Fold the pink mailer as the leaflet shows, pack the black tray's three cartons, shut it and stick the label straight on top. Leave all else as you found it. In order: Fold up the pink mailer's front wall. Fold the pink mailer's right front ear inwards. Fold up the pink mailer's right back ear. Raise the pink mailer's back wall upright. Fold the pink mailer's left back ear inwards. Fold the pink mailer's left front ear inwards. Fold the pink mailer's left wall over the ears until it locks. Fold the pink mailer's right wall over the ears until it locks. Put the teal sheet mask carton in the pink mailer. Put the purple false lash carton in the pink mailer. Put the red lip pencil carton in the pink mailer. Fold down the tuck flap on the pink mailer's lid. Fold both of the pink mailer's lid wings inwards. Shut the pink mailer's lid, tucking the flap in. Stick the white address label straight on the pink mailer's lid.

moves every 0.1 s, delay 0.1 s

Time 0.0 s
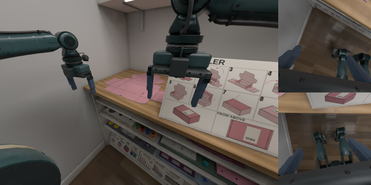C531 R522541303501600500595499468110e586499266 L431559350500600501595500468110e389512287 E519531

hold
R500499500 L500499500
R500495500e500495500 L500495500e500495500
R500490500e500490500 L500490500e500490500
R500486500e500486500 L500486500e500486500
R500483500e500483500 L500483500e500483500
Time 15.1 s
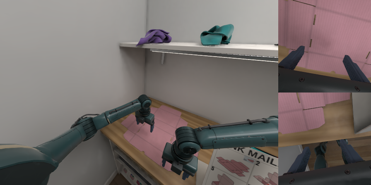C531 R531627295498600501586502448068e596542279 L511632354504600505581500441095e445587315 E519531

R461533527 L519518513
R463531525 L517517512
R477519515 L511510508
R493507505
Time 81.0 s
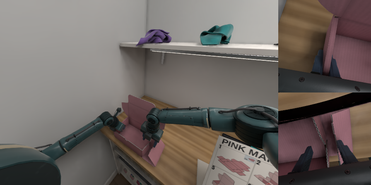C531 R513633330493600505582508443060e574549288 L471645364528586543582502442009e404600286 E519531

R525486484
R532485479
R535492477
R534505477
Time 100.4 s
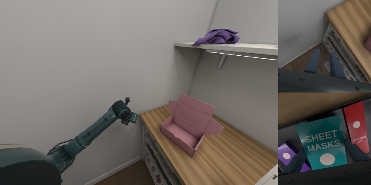C531 R687639245501600502531502405089e632550203 L488619356517586547594500465025e422605293 E519531

hold
hold
hold
R486487521500505500500
R473474541500511500500
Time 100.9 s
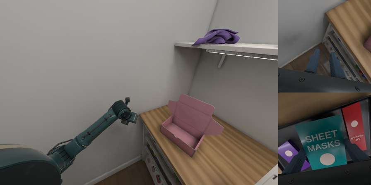C531 R687638245501600502531502405089e632550203 L488619356517586547594500465025e422605293 E519531

R465470548500513500500
R462473546500513500500
R459477544500513501500
R456479543500513501500
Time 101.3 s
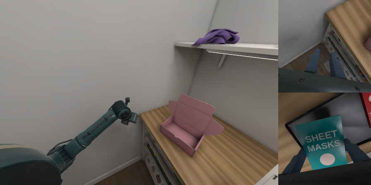C531 R670625266501600502511502401089e633547204 L488619356517586547594500465025e422605293 E519531

R452482541500513500500
R448485538500513500500
R446489534500513501500e500494520
R445492532500513501500e500493523
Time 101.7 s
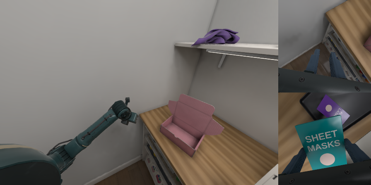C531 R649618283501600502491502400089e633545211 L488619356517586547594500465025e422605293 E519531

R443494531501513500500e499493526
R442496530500513500500
R443495530500513501500
R444495530500513501500
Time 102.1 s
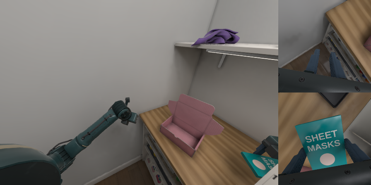C531 R626616295501600502474502403089e633543220 L488619356517586547594500465025e422605293 E519531

R444495531500512500500e490493542
R444494533500512500500e486493546
R446493535501513500500e482495547
R447494536501513501500e478496547
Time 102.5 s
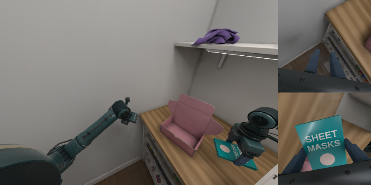C531 R598613310500600501455501411089e626540244 L488619356517586547594500465025e422605293 E519531

R449496539500513501500e472497549
R453500543500513500500
R460509547501513500500
R468519550501513500500
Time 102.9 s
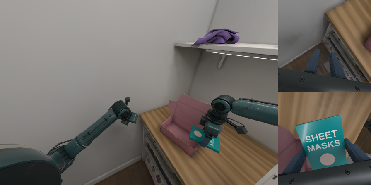C531 R579612325499600501440500420089e616540261 L488619356517586547594500465025e422605293 E519531

R479530551501512500500
R488535547501511500500
R496524528501507500500
R500508509
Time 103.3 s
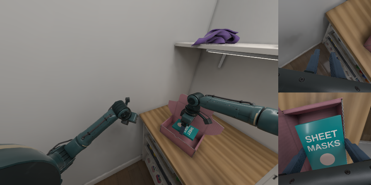C531 R568625348498600501425499434089e594552279 L488619356517586547594500465025e422605293 E519531

R503500501
hold
R501502500
R501510501
